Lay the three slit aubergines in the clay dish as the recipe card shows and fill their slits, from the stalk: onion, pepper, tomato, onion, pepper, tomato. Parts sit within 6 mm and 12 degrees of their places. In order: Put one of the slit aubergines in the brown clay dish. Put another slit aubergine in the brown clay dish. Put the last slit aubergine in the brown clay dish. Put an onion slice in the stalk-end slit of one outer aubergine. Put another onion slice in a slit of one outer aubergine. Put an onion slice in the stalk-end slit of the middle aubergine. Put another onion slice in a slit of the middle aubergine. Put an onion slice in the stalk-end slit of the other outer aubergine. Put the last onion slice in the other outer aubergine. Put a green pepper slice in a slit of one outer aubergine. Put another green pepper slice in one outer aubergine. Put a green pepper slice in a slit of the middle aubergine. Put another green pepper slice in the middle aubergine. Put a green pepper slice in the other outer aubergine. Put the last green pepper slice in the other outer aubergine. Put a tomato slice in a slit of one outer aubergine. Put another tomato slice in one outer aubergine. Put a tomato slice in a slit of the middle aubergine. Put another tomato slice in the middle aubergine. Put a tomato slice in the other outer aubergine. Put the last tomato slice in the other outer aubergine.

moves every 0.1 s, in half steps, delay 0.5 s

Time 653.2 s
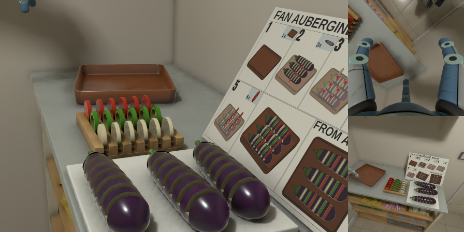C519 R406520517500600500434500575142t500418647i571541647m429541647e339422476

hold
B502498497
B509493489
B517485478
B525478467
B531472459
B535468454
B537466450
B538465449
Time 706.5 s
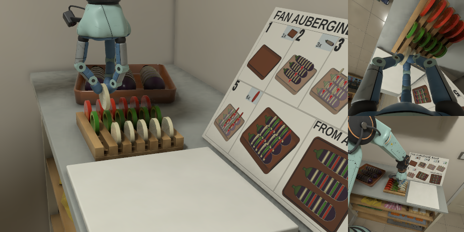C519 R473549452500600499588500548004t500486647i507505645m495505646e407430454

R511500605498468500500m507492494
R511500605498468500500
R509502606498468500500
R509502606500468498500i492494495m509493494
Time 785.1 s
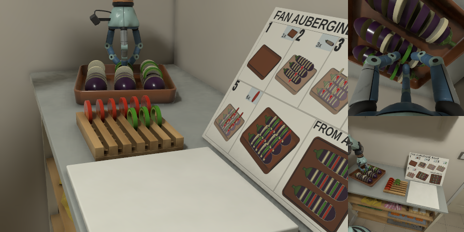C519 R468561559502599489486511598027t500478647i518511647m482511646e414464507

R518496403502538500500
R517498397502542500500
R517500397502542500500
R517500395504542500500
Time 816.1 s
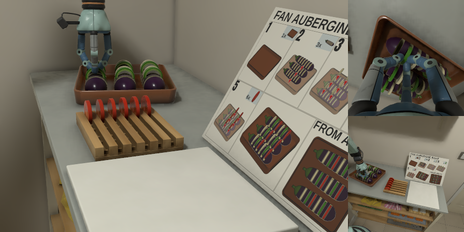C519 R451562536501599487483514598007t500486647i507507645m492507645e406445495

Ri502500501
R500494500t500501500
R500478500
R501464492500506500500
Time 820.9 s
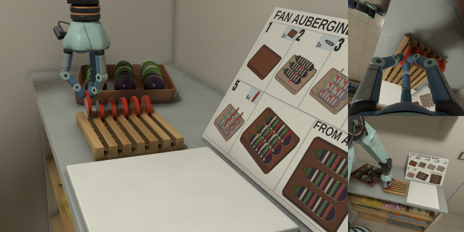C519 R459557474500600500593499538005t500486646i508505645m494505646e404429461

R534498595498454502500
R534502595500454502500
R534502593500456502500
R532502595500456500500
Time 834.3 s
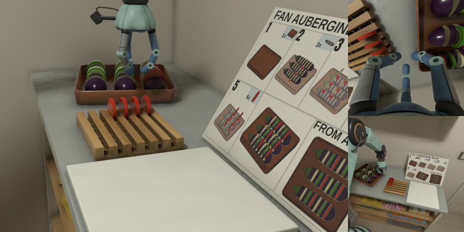C519 R479555501499600499560502580026t500479647i518511646m482511646e415440473

R496508486
R500504498
hold
hold
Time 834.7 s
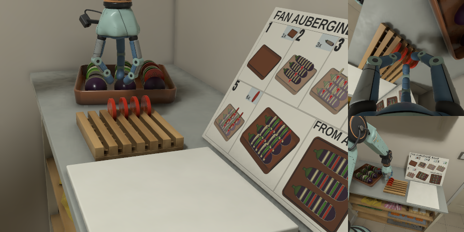C519 R472556482500600500589500545026t500479647i518511646m482511646e411434464

hold
R500512500
R498526500
R500532500
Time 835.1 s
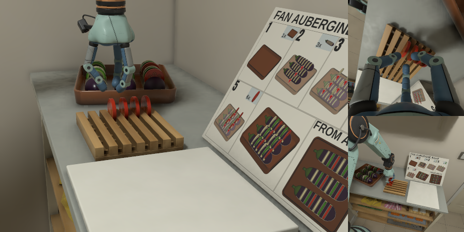C519 R471558478500600500593500537026t500479647i518511646m482511646e411434463

R500530502t500505500i496498500m504497500
R500524500
R500516500t500505500i496498500m504497500
R500508500t500505500i496497500m504497500
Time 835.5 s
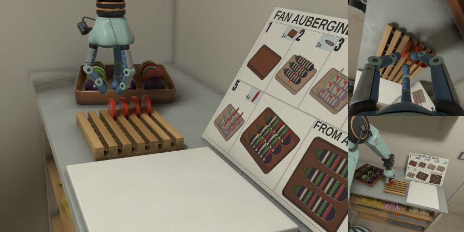C519 R471560478500600500593500538026t500479647i518511646m482511646e413436464

R500504500t500505500i496497500m504498500
Rt500503500i496497500m505498500
Rt500499500i495497500m500500499
Rt500499499m499500499
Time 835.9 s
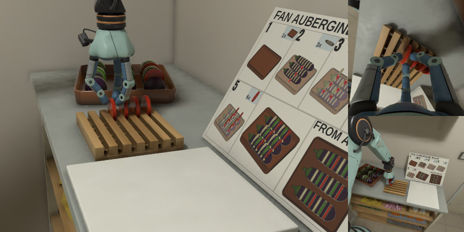C519 R471566478500600500593500538017t500484647i515509646m486508647e416438465

Ri495496499
Rt500504498i498498498m503498499
Rt500508497i495496496m508495497
Rt500509497i495496496
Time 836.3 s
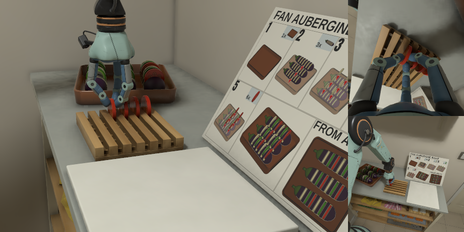C519 R471566478500600500593500538011t500486647i512507647m489507647e416438465

Rm505496498
Rt500506498
R500490500i496495497m502496498
R500478500
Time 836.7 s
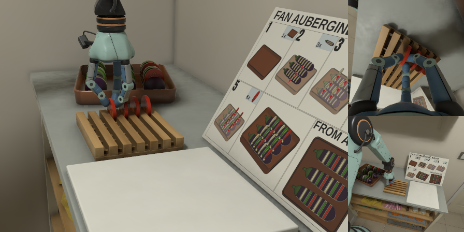C519 R471566478500600500593500538008t500486646i509506646m490507646e416438465

R500454500
R498432502i498494498m502495498
R494428513500494500500
R488438530498486502500
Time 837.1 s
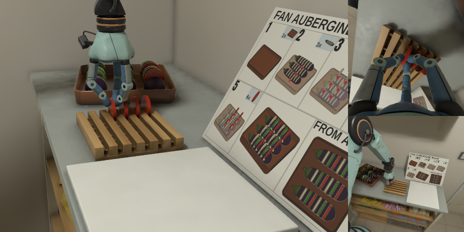C519 R471565478500600500593500538005t500487647i507506646m492506646e416438465

R481458559498470502500
R476478584498456502500
R477492594498452502500
R482498599498450502500
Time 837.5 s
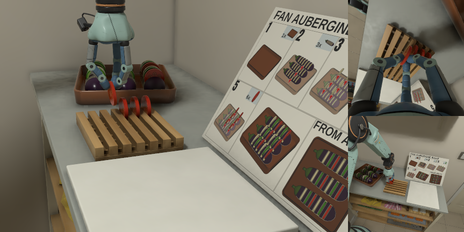C519 R470553479500600500592499539005t500487647i507505646m492506645e408432463

R488500598498450502500
R490500600498450502500t500507497i499495499m501495499
R494500599500450502500
R499502601500450502500
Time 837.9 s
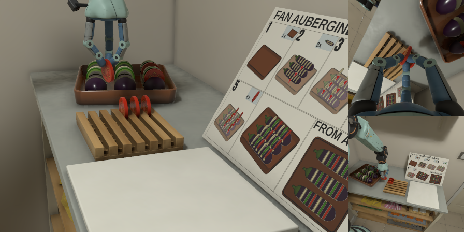C519 R466547496499600499577502564005t500487647i507505646m492505645e404430469

R503502600498450502500
R506502600498448502500
R514502599500450500500
R518504595500452500500
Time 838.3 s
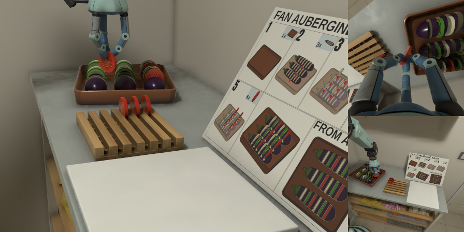C519 R463546517499600496547504588005t500487647i508505646m492505646e406435479

R520514578498458500500
R518524560500466498500
R510522533502480498500
R503512510
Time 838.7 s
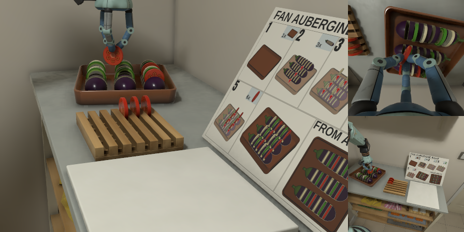C519 R465546539499600494510506599005t500487647i508505646m492505646e409444491

hold
R502500500500500500500
R502500500
hold
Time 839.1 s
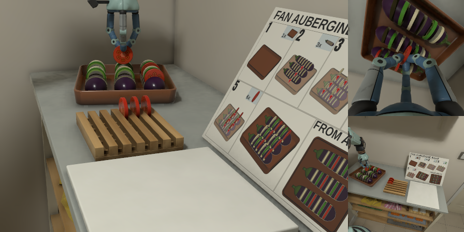C519 R468550553501600493485507599005t500487647i508505646m492505646e412454500

hold
hold
R498506500496502499500
R498514500492502499500
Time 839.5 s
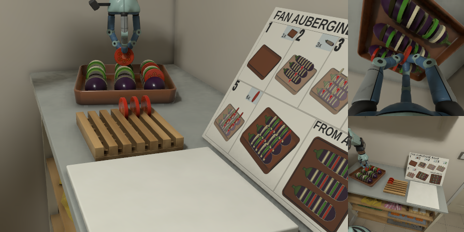C519 R469551553501600493485507599005t500487647i508505646m492505646e412455500

R498520502
R500524502
R500528500
R500530498
R500528500
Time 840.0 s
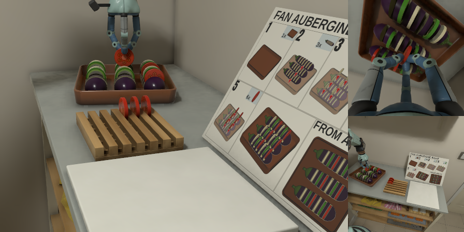C519 R468552552501600490486510599005t500487647i508505646m492505646e413456501

R500522500t500506497i499497499m500496499
R500514500t500502499i500499499m500499499
R500508502t500499500i501501500m499501500
Rt500497500i503501500m497502500
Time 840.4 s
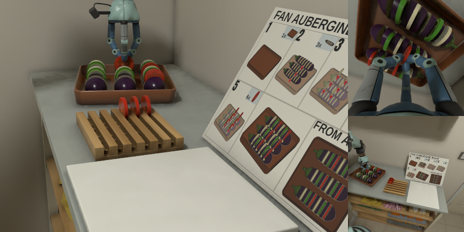C519 R468558552501599490486510598005t500487647i508505646m492505646e414459503

Rt500495500i505502500m495502500
Rt500494499i509504500m492503500
Rt500496500m494503501
Rt500499500i505502501
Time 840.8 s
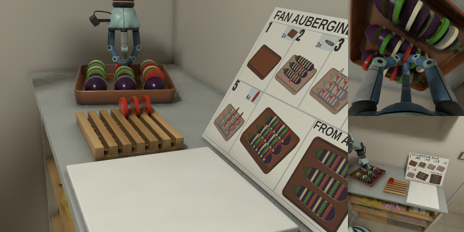C519 R468562553501599490486510598007t500486647i508506646m492506645e414460503

Rt500501500
R500496500
R500478500
R501464494500504500500t500499500i501501500m498501500
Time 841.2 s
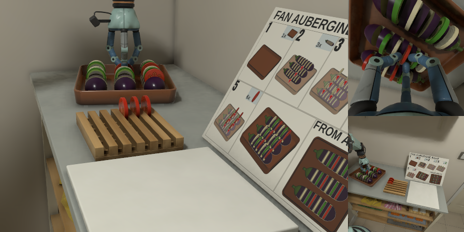C519 R468562553501599490486510598020t500480647i515509646m485509646e414460503

R504466467500516500500
R508478436502530500500
R511490412504544500500
R512496402504552501500
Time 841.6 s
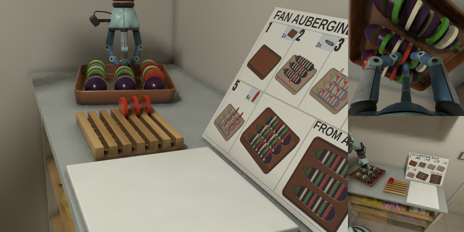C519 R468560553501599490486510598022t500481647i517510647m484510646e414459503

R511498398504554501500
R511500396504554500500
R511500396502556498500
R513498396502556498500
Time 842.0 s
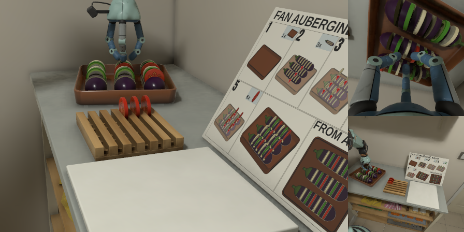C519 R470555541500600492507508599025t500480647i518510647m482510646e414451495

R513498398504554498500
R513500396504556498500
R511500396502556498500
R510502402500552498500
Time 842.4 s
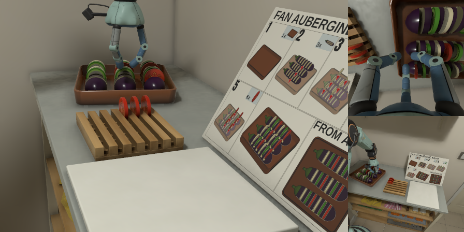C519 R473555518498600496547505588025t500480647i518510647m482511646e414443482

R509508414500546498500
R508514433500536498500
R505512463500520498500
R502508488
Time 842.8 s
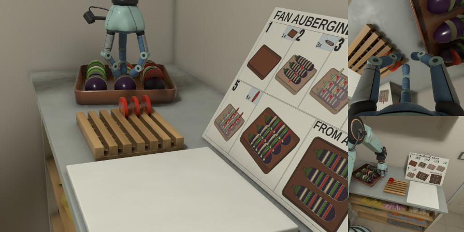C519 R475555495498600499579502561025t500480647i518510647m482511646e414438471

hold
R500502500
hold
hold
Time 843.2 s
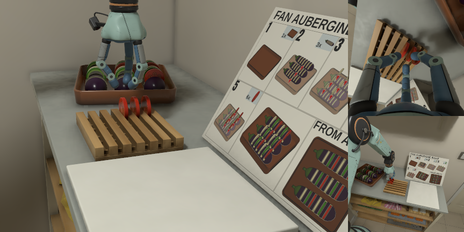C519 R477557481500600500593500537025t500480647i518510647m482511646e415437465

hold
R500512502
R500524502
R500532500
R500532500t500506500i496497500m504498500
R500524500
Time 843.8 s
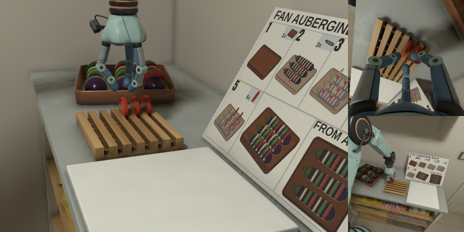C519 R477558481500600500593500537025t500480647i518510647m482511646e415437465

R498516500t500506500i495497500m504498500
R498508500t500506500i495497500m504497500
R500504500t500506500i495497500m504497500
Rt500501499i499500499m504497500
